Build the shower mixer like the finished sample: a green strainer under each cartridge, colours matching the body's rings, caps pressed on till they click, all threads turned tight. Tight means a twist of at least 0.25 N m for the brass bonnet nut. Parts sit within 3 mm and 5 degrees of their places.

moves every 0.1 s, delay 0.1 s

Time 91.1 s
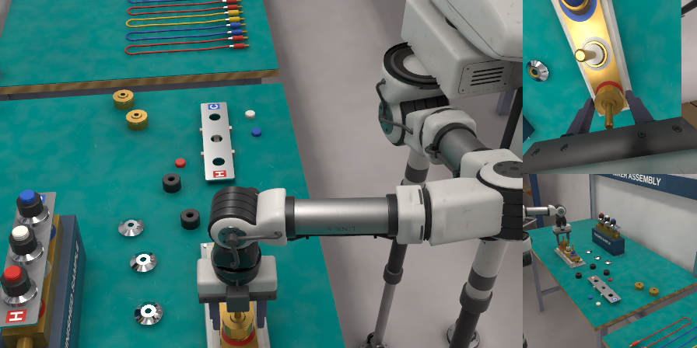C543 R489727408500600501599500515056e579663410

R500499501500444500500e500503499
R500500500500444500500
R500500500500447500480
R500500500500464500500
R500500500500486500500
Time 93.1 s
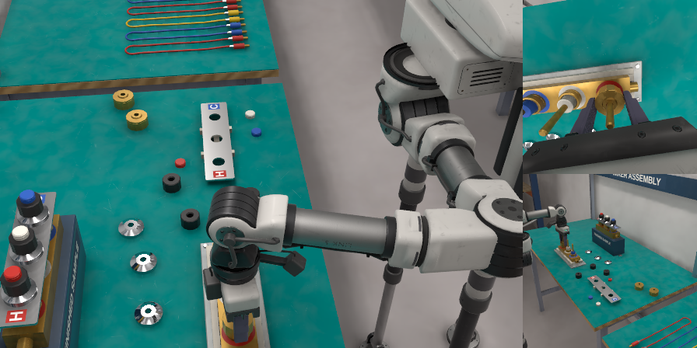C543 R488727408499600500510500401047e579677406

R502501500500556499500e499512498
R502501499500556500500
R502501499500557500500
R502501499500557500500
R502501499500556500500e501494501
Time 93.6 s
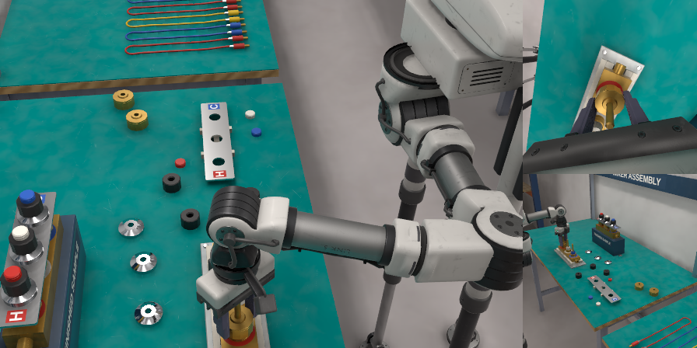C543 R488727408499600500419500441047e578682405

R502501499500556500500
R502501499500556500500
R501501499500556500500
R501501499500557500500
R501501499500557500500e502494501
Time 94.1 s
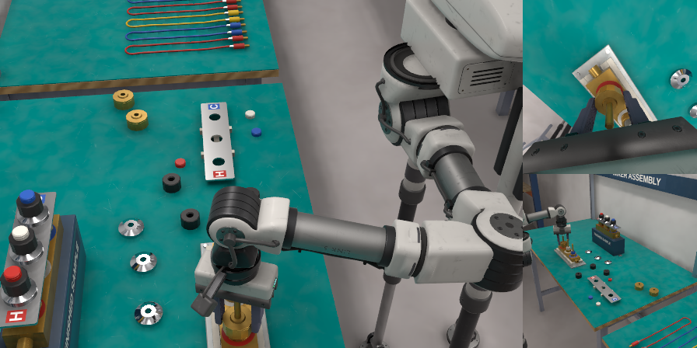C543 R489727408500600500408500538047e578683405

R501501499500556500500e503487502
R501501499500556500500
R500501499500553500510
R500501499500537500509
R500501499500518500500
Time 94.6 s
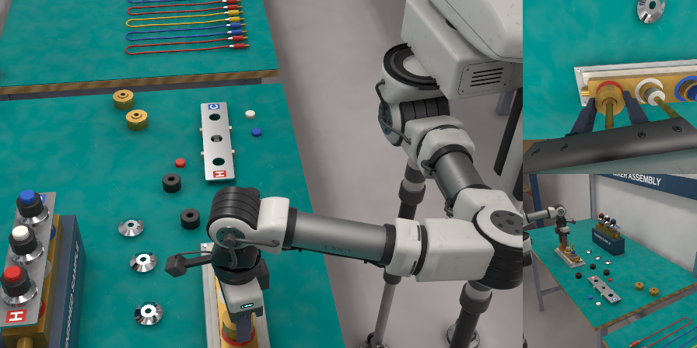C543 R489727408500600500480500598047e578682406

R500501499500506500500
hold
hold
hold
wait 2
R500500500500477500500
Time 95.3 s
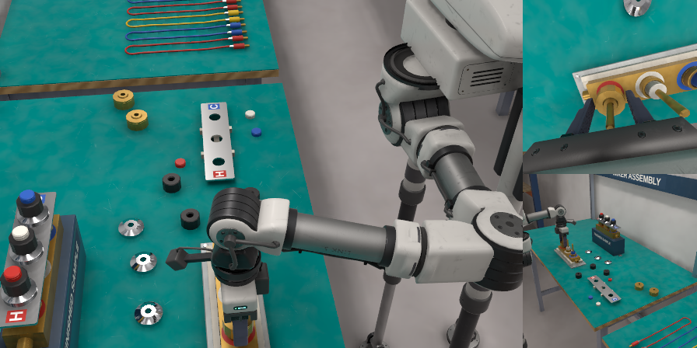C543 R489727408500600500490500599056e578683405

R500500500500454500500
R500500500500444500500
R500499500500444500500
R500499500500444500500
R500500500500444500500
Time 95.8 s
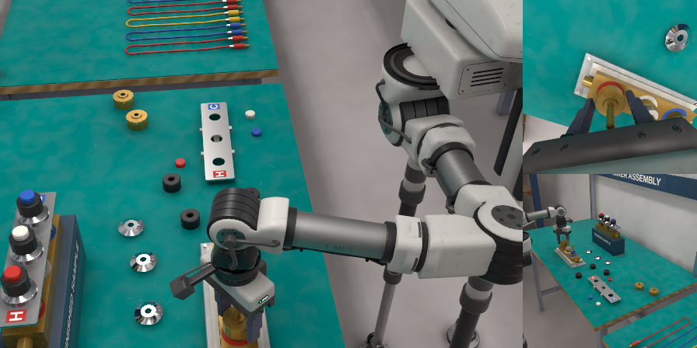C543 R489727408500600500426500567056e579679406

R500500500500443500500
R500500500500443500500
R500500500500444500500
R500500500500444500500
R500500500500443500500
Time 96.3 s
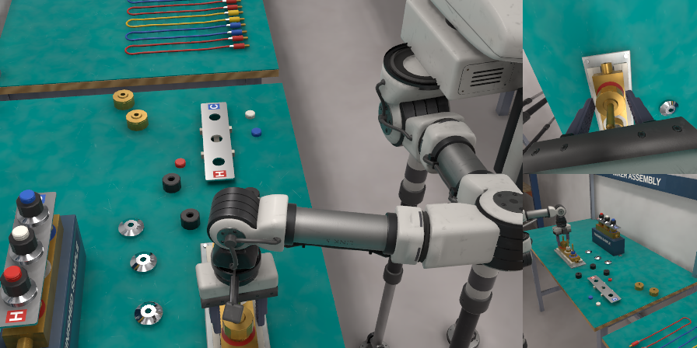C543 R489727408500600500404500471056e579674407

R500499500500443500500
R500500500500444500500
R500500500500444500500
R500500500500444500500
R500500500499443500500
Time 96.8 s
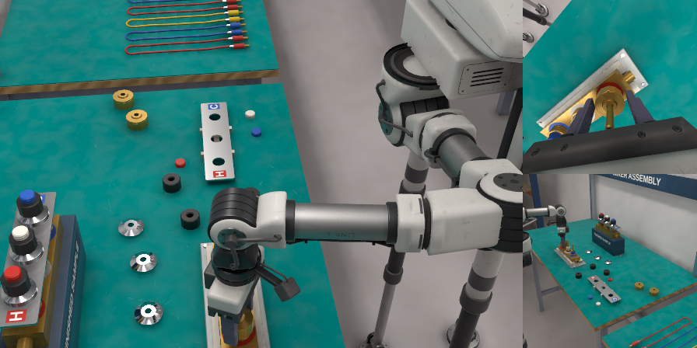C543 R489727408500600501476501403056e579667409

R500499500499443500500e499489503
R500500500500444500500e500501499
R500500500500444500500
R500500500500444500500e500501500
R500500500500443500500e501503499
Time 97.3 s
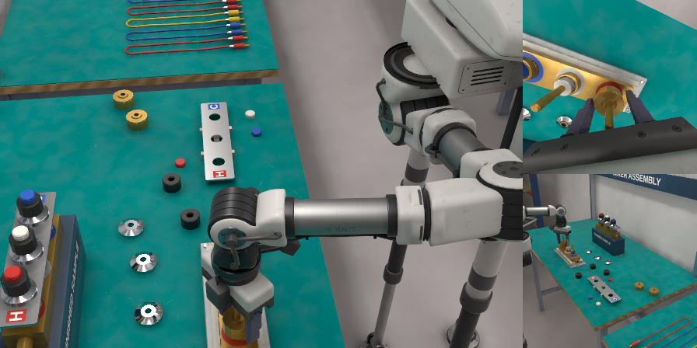C543 R489727408500600500571500429056e579663410

R500500500500443500500
R500500500500444500500e500503499
R500500500499444500500e500504499
R500501500500443500500e500500500
R500500500500443500500e500500500
